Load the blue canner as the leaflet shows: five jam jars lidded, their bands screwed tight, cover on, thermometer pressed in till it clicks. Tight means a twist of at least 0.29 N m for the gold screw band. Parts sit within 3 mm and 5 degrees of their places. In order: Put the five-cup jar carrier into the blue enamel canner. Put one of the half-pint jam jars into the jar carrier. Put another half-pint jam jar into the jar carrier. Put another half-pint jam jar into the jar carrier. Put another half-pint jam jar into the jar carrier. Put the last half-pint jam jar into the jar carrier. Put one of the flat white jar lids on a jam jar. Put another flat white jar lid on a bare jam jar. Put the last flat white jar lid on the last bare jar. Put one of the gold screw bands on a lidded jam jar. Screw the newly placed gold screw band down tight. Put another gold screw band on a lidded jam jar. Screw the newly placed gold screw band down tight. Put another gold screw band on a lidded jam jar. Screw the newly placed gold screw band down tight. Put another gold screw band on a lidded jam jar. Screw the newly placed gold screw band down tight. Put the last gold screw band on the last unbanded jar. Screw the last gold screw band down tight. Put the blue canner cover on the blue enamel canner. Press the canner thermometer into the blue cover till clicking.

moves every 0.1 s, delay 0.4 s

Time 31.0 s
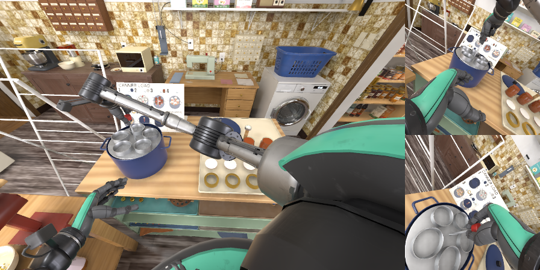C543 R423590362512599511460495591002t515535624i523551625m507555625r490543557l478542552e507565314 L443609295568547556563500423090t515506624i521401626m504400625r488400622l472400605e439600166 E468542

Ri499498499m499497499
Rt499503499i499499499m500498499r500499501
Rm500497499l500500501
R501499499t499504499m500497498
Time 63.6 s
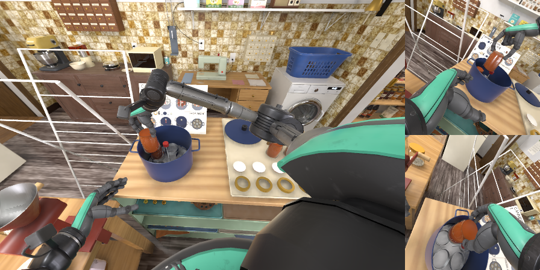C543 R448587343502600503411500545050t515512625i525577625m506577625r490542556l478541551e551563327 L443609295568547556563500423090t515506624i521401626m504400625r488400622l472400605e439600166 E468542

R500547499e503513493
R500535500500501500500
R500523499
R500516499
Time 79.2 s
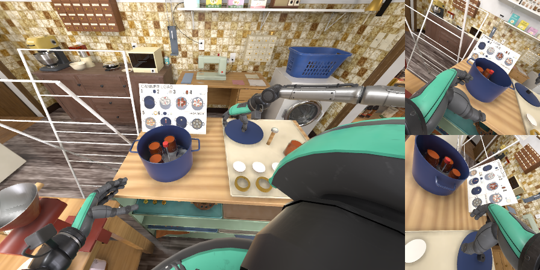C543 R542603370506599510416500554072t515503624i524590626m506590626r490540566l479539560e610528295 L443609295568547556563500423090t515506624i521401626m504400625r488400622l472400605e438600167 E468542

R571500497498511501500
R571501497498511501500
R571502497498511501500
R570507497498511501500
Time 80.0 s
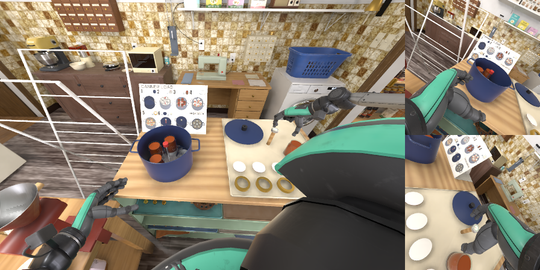C543 R601604368504600504438500578072t515503624i524590626m506590626r490540566l479539560e617521273 L443609295568547556563500423090t515506624i521401626m504400625r488400622l472400605e439600167 E468542

R508523500e500514504
R501512500e500508500
Re500503499
hold
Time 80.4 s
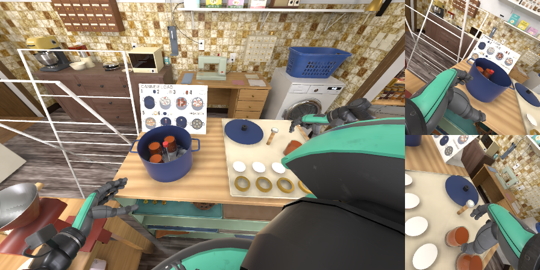C543 R621614367502600502447499585072t515503624i524590626m506590626r490540566l479539560e618528274 L443609295568547556563500423090t515506624i521401626m504400625r488400622l472400605e438600167 E468542

hold
hold
R500500500
hold
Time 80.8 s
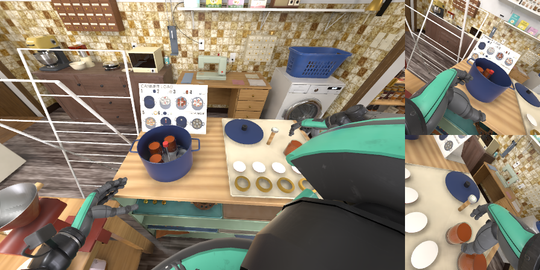C543 R622618367503600502448499585072t515503624i524590626m506590626r490540566l479539560e618532275 L443609295568547556563500423090t515506624i521401626m504400625r488400622l472400605e439600167 E468542

hold
R499500500
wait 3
R502505501
R503510502
R503515503e499511506
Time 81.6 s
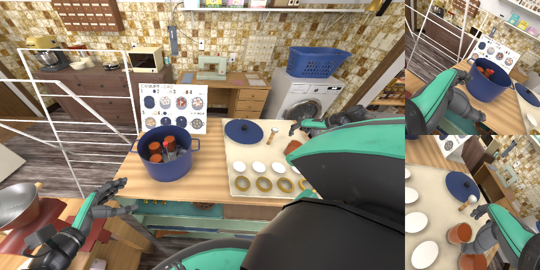C543 R622618367503600502447500585072t515503624i524590626m506590626r490540566l479539560e618532275 L443609295568547556563500423090t515506624i521401626m504400625r488400622l472400605e439600167 E468542

R502518502t500502500i500499500m500497500e499512505
R500516501t500508500i500493500m500492500e499510503
R500512500t500511500i500489500m500488500e499506502
Rt500511500i500489500m500488500e500505501
Rt500510500i500489500m500495500
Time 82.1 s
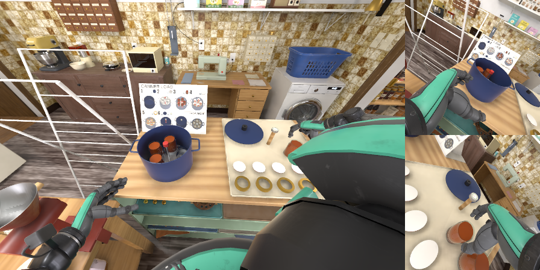C543 R623621367503600502448500585072t515503624i524590626m506590626r490540566l479539560e618534277 L443609295568547556563500423090t515506624i521401626m504400625r488400622l472400605e439600167 E468542

Rt500499500i500500499m500499500
Rt501509499i499496499m500494498r500500499l500500499
R500499500t502521497i499491499m500489497r500500497l500500497
R500491499t502530494i499486498m500485496l501500497
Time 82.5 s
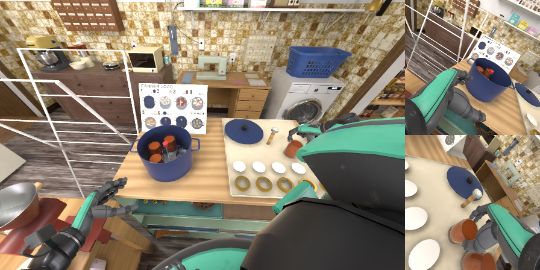C543 R623627368503600502447500585054t515511625i524581626m506580626r490540566l479539560e617537278 L443609295568547556563500423090t515506624i521401626m504400625r488400622l472400605e439600166 E468542

R500480499r500500497
R500466500t502530494i498484498m499483496r500500497l501501497
R499453499r500500497
R497440499r500500497
R492434498499498500500r500500497l500500498
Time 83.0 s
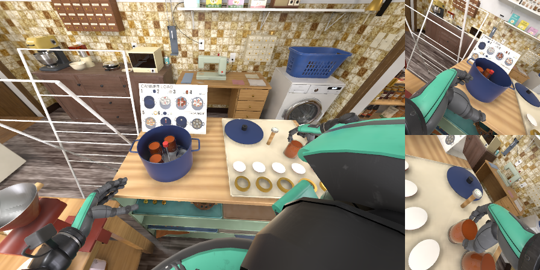C543 R623627367503600502447500585051t515513624i524579625m507579625r490540564l479539557e618537277 L443609295568547556563500423090t515506624i521401626m504400625r488400622l472400605e438600166 E468542

R476439496499492500500
R458450493500486500500t502531493i499485497r500501497l500500498
R443465491500481500500
R435478489500478500500
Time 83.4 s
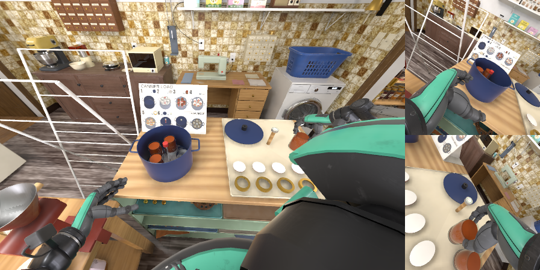C543 R623613367503600502447500585051t515512625i524578626m506578626r490540561l479540555e618531271 L443609295568547556563500423090t515506624i521401626m504400625r488400622l472400605e438600166 E468542

R431489489499476500500r499501499l500501499
R430494489500476501500
R429498489500476501500
R429498489500477501500r500502499l500501499
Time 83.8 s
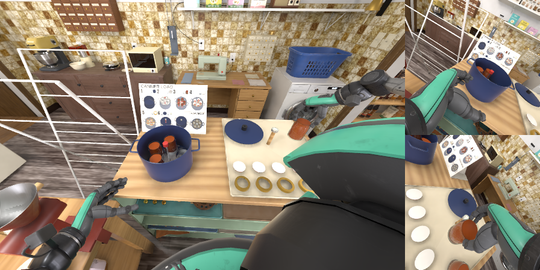C543 R608589365503600503434500575050t515512625i524578626m506578626r491541557l479540552e618525266 L443609295568547556563500423090t515506624i521401626m504400625r488400622l472400605e438600166 E468542

R430499489499477500500
R430498489499476500500
R430498489500476501500
R430498489500477501500
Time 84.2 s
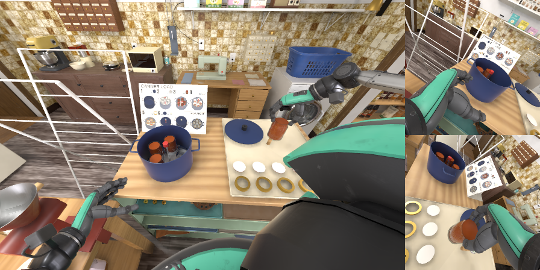C543 R583586361503600503415500553050t515513625i524578626m506578626r490541557l479541551e618525269 L443609295568547556563500423090t515506624i521401626m504400625r488400622l472400605e439600166 E468542

R430499489500477501500
R430498489500477500500
R430498489500477500500
R430498489500477500500
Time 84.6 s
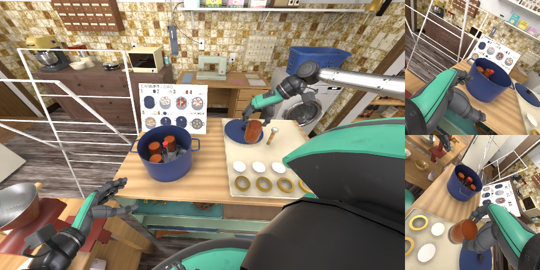C543 R555586357502600503402501522050t515513625i524578626m506578626r490543556l478542551e616528282 L443609295568547556563500423090t515506624i521401626m504400625r488400622l472400605e439600166 E468542

R430498489500477501500
R430498489500477501500
R430498489501477501500
R432498488501477500500e438514537
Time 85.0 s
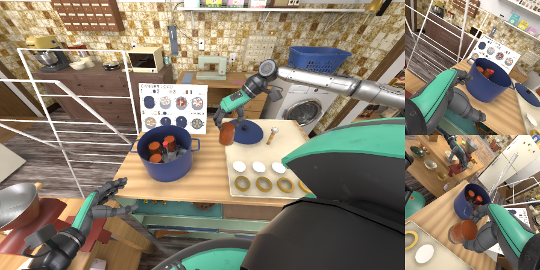C543 R523586352500600503401501485050t515513625i524578626m506578626r490543556l478542551e607536300 L443609295568547556563500423090t515506624i521401626m504400625r488400622l472400605e439600166 E468542

R438498489500479500500e439508529
R446498490500482500500e444505521
R461498493501487501500t501530493i498485497m501484495e458503513
R475498495501491500500
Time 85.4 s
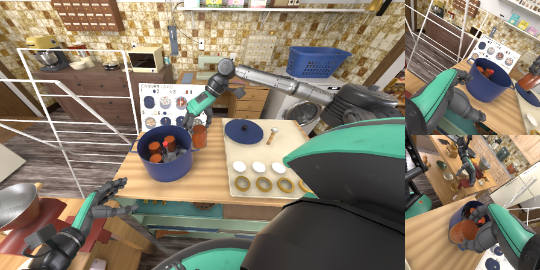C543 R498587348499600503410500457050t515513625i524578626m506578626r490543556l478542551e587546319 L443609295568547556563500423090t515506624i521401626m504400625r488400622l472400605e439600166 E468542

R488497497
R496498498500499501500
hold
hold
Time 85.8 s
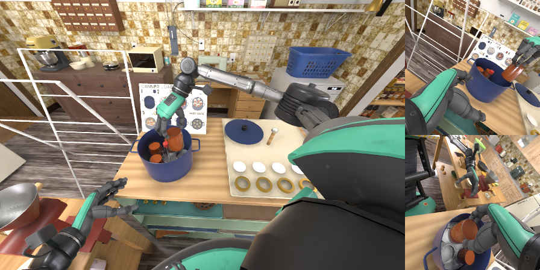C543 R473587344498600502426500432050t515513624i524578626m506578626r490543556l478542551e565549329 L443609295568547556563500423090t515506624i521401626m504400625r488400622l472400605e439600166 E468542

hold
hold
hold
R500507500t503531494
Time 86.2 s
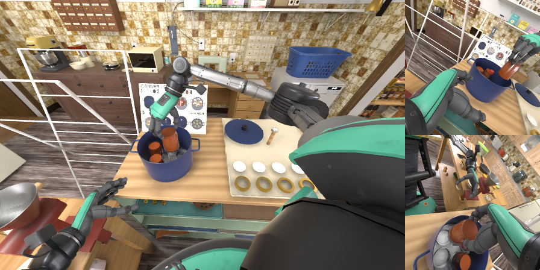C543 R469586343497600503429500430050t514512624i524578625m507578626r490543556l478542551e561549330 L443609295568547556563500423090t515506624i521401626m504400625r488400622l472400605e439600166 E468542

R500518499
R500533499499500499500
R499543499
R499552499499500500500
R499554499499500500500e496518496
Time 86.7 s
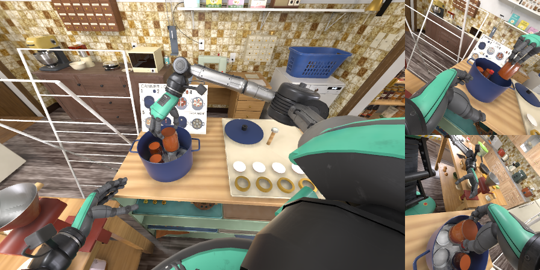C543 R469587343497600503429500430050t514512624i524578625m507578626r490543556l478542551e561549330 L443609295568547556563500423090t515506624i521401626m504400625r488400622l472400605e439600166 E468542

R500547500t504531494e495514497
R500535500e496511497
R500523499e497509498
R500516499e498506498
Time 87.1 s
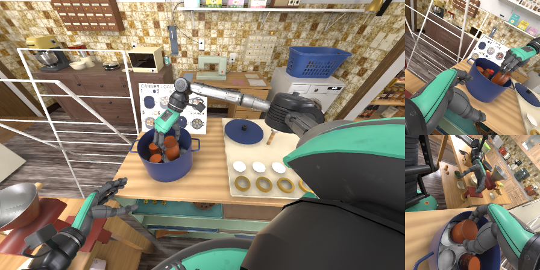C543 R469604343498600501429499430051t514512624i524577625m507578626r490543556l478542551e560556328 L443609295568547556563500423090t515506624i521401626m504400625r488400622l472400605e439600166 E468542

R500512500e498505499
R500511500e498504499
R501511499e498504499
R500509499e498503499
